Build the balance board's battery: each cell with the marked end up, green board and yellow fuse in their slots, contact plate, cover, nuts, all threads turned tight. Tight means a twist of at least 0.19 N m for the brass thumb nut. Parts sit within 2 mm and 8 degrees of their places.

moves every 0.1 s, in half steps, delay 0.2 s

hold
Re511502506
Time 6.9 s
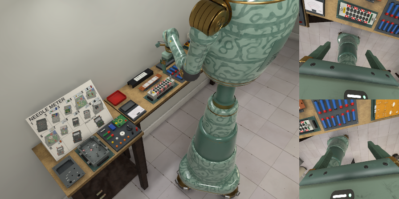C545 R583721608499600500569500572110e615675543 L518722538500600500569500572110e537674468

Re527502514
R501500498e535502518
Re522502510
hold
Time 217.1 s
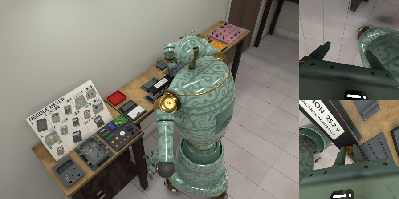C545 R520771580501600500463500593024e575732624 L489872443500600500570500571110e503765395

R497496497497380500500
R500500500498382499500
R500500500498382499500
R500498500498382499500
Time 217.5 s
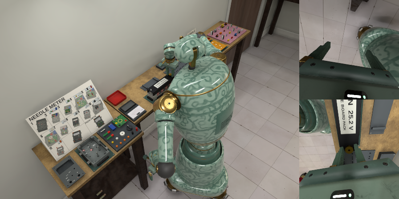C545 R519771580500600500407500537031e575726624 L488872443500600500570500571110e503765395

R500498500497382500500
R500500500497382500500
R498500499500382500500
R498498499500382500500
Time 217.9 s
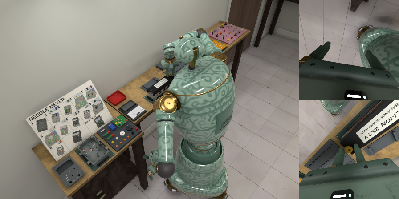C545 R519771580500600500408500460031e576721624 L488872443500600500570500571110e503765395

R501498498498382499500
R501498498497384500500
R501498498497384500500
R501498498498382499500
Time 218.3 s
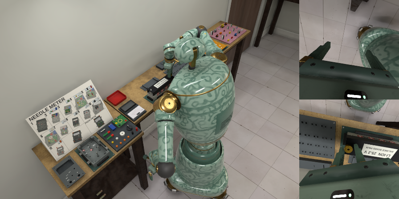C545 R519771580500600500473500404031e576715624 L488872443500600500570500571110e503765395

R501500498500382500500
R501500498498382499500
R500498500498382499500
R500498500497382500500
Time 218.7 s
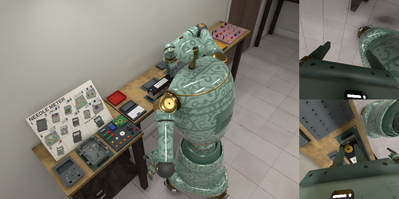C545 R519771579500600500567500426031e576709623 L488872443500600500570500571110e503765395

R503500500498384499500
R504500501498382499500
R503498500498382499500
R503498500498382499500
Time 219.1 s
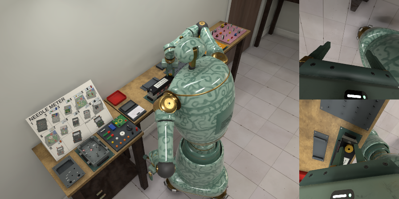C545 R519771579500600500600500506031e576705622 L488872443500600500570500571110e503765395

R502498501498382499500
R502500501498382499500
R499500502497382500500
R500498500498390499500
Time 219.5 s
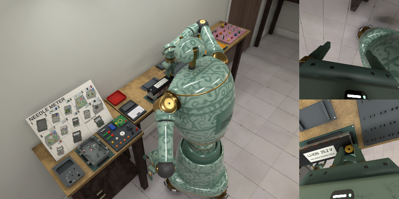C545 R520771579500600500558500581031e577702621 L488872443500600500570500571110e503765395

R502498501500432500500
R500498500500476500500
R500500500
hold
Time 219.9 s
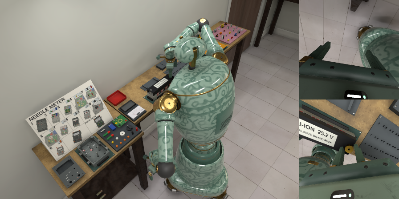C545 R520771580500600500509500600031e577700621 L488872443500600500570500571110e503765395

R501500498500508500469
R501498498502550501500
R501498498502594501500
R500498497502614501500
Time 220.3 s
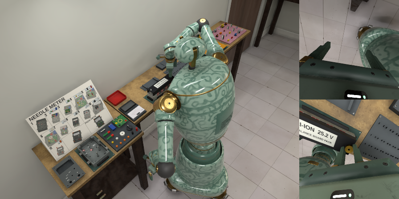C545 R520771580500600500525500597024e577701621 L488872443500600500570500571110e503765395

R500498497502618501500
R500498497502618501500
R500498497502620501500
R500498497502620501500
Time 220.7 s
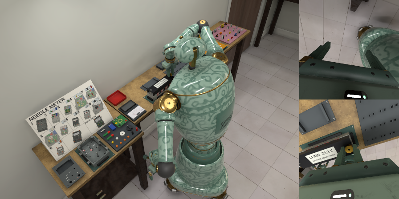C545 R520771580500600500584500553024e577703622 L488872443500600500570500571110e503765395

R498498499502618501500
R497500497502616501500
R497498497502618501500e497514503
R497498497500618503500
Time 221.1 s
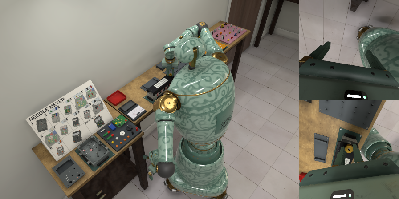C545 R520771580501600500590500457024e576708623 L488872443500600500570500571110e503765395

R497498497500618503500
R498498499503618503500
R498500499503616503500
R498500499502616501500
